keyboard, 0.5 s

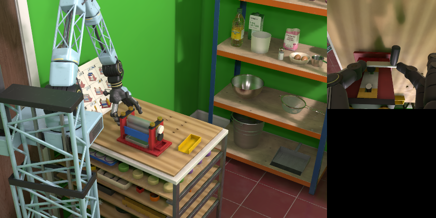R -206 1244 2008, 19 97 -13, 57 0 82, 67, tips 0 -46 176, 30 108 170, 0 44 178, -30 94 176. Base. Camera 1347, 0 51 86, 100 0 0

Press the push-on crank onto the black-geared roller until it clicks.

> a1 f1 thumb 0 -13 1 middle 0 20 3
